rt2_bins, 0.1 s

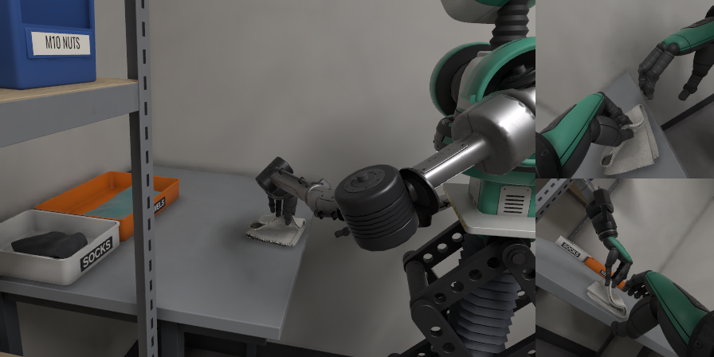R 327 -89 56, 74 -2 -67, 67 1 74, 60, tips 15 9 124, 21 84 125, 4 84 125, -13 85 121, -27 87 109. L 430 -66 64, 1 -32 -95, 0 95 -32, 2, tips 15 -34 126, 20 -52 126, 3 -50 127, -13 -47 122, -28 -49 109. Base. Camera 279 942 470, 20 -94 -29, -97 -22 5

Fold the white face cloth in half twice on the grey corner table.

0 128 128 128 128 128 128 96 128 128 128 128 128 128 128 128 128 128 128 128 128 128 128 128 132 125 120 128 128 255 128 128 128 128 128 128 128 128 128 128 128 128 128 128 128 128 128 128
